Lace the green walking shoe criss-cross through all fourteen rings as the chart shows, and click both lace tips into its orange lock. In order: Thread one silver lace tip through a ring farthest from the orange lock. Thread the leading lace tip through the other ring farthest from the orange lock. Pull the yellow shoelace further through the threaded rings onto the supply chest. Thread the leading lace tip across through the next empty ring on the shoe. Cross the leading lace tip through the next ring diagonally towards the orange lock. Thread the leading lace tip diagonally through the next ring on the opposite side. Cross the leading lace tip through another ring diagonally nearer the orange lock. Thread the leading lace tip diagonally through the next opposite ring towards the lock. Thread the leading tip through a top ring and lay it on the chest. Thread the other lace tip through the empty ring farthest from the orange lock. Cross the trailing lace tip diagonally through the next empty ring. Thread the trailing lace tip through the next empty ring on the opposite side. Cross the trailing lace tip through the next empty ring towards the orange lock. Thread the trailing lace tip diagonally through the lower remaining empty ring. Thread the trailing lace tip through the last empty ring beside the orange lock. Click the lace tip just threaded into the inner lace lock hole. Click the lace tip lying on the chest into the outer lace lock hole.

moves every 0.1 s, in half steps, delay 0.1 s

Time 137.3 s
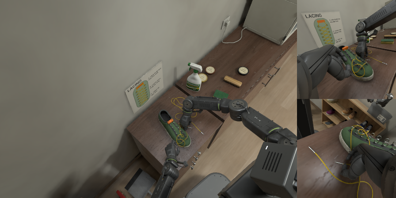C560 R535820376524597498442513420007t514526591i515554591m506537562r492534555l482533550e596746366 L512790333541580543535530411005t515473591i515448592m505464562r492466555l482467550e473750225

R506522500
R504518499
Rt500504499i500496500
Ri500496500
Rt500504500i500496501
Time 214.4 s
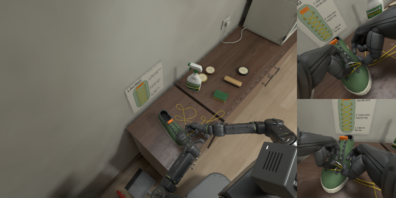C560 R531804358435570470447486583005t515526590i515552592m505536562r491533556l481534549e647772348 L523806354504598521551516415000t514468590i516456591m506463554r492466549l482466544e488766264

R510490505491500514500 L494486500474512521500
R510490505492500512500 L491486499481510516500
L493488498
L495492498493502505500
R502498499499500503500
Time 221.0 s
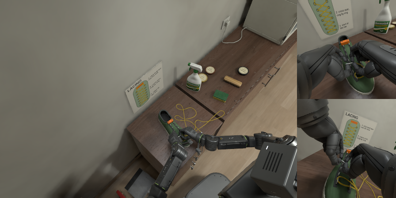C560 R518798353436576511454450573000t515531590i516543592m505536557r492534551l482534545e632784334 L515798350536588533561504421004t514473590i515449591m506464559r492465551l482466546e478760250

L490490491499500498500m499500502r500501503l500500502
L482484486499500496500
R502498499500502496500 L480486488496498491500m500500501r500499502l501501502
R503500501501504491500 L485496495492496484500
R501500504500506485500 L490506502488496479500
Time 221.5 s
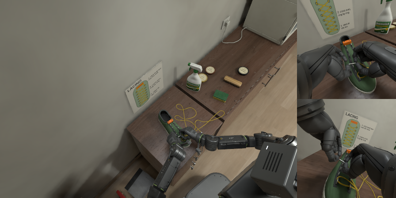C560 R518798353437577511453451574000t515531590i516543592m505536557r492534551l482534545e632784334 L513796349538587532562501422004t514473590i515448592m505464562r492466555l482467549e476758248

R502502506500506483500 L491512506487496477500
R504500505501506480500 L492514507486496475500
R503502503501506480500 L492514507486496475500
R503500503500506478500 L494512507487496477500
R503502503500506478500 L494512507487494477500
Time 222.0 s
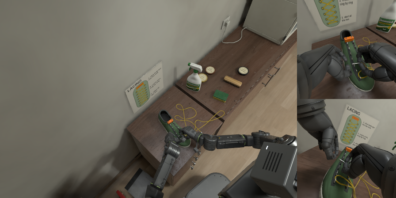C560 R519799354447584514451457576000t515531590i516543592m505536557r492534551l482534545e628783336 L511799350551582525563483424004t514473590i515448592m505464562r492466555l482467550e476757250

R504502505500506478500 L494512507489496478500
R504502505501506480500 L495510504491496482500
R504500505501508480500 L497506503
R504502505501508480500
R504500505501508480500
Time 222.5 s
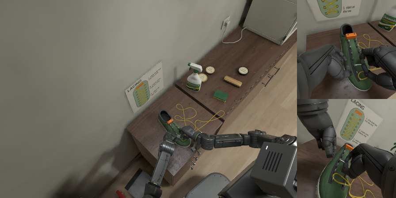C560 R520800355460590516449464578000t514531590i516543592m505536557r492534551l482534545e623783337 L510801351561577521562471427004t514473590i515448592m505464562r492466555l482467550e476756252

R504502505501506480500
R503502503500506478500
R503500503500506478500e468500495
R501500504501506480500e468508478
R504504505501506480500e469516460
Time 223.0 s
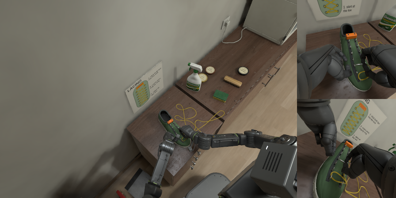C560 R520800357474595518448471580000t514531590i516543592m505536557r492534551l482534545e617783337 L510801351561577521562470427004t514473590i515448592m505464562r492466555l482467550e476756252

R503514503500506485500e475518452
R503522503499504487500e483514462
R504520500e491508478
hold
hold
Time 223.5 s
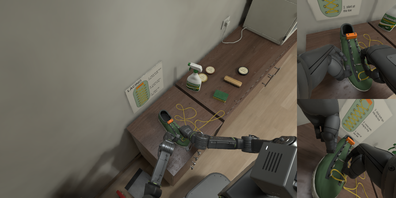C560 R521803357484597518448477582000t514531590i516543592m505536557r492534551l482534545e614785330 L510801351561577521562470427004t514473590i515448592m505464562r492466555l482467550e476756252

R502500499
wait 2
R499502498
R497506497499500503500 L504500499
R496506495497498503500 L504500499503500501500
R497504497496496506500 L504500499503500503500
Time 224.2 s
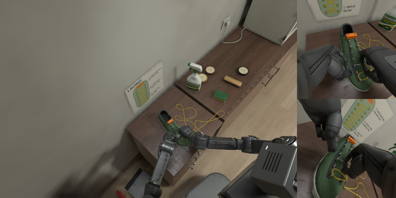C560 R521804357484597518448477582000t515531590i516543592m505536557r492534551l482534545e614786330 L510801351561577521562470427004t514473590i515448592m505464562r492466555l482467550e476756252

R497502499494496507500 L503500497503500503500
R497502499492496507500 L504500499504500505500
R499502498492496507500 L504500499506500504500
R499502498492496507500 L504500499507502506500
R499500498493494509500 L504500499507502506500
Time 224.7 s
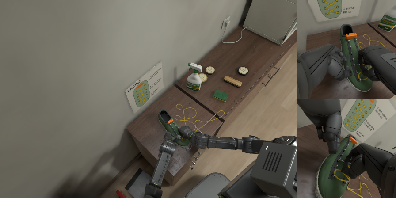C560 R519805357480597513447478582000t514531590i516543592m505536557r492534551l482534545e615786330 L510801351559577523563474427004t514473590i515448592m505464562r492466555l482467550e476757251

R499500498493494509500 L506500498507500506500
R499500498493496509500 L506502498507500506500
R499502498492496507500 L506502498509500505500
R497502499492496507500 L504502499509500505500
R497502499492494507500 L503500497507500506500
